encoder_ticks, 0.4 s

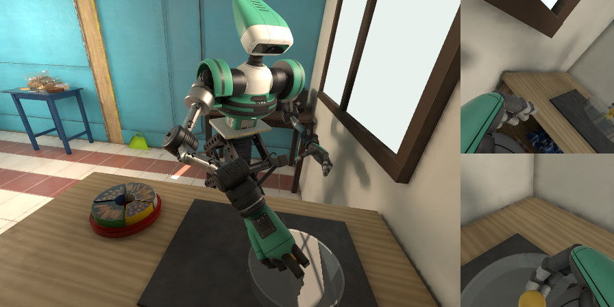R joints 49 42 -21 74 60 -57 30, 683 -324 77, 16 52 -84, 96 -29 0, 25, tips 15 23 124, 24 62 125, 6 64 125, -10 40 62, -21 39 55. L joints -21 34 -12 133 45 -15 56, 401 66 60, 26 -93 -26, -96 -26 -1, 96, tips 15 12 123, 21 -106 124, 4 -106 125, -13 -107 122, -28 -104 102. Torso joints 201. Base. Camera 866 -607 467, -76 47 -44, 51 86 3
2609,2525,1810,2888,2730,1401,2386,25,15,23,124,24,62,125,6,64,125,-10,40,62,-21,39,55,1812,2439,1914,3560,2564,1874,2690,96,15,12,123,21,-106,124,4,-106,125,-13,-107,122,-28,-104,102,201,0,0,2048

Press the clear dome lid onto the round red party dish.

2625,2534,1815,2906,2730,1372,2402,10,17,37,121,23,56,123,6,59,123,-9,41,57,-21,39,52,1812,2439,1914,3560,2564,1874,2690,96,15,12,123,21,-106,124,4,-106,125,-13,-107,122,-28,-104,102,201,0,0,2048
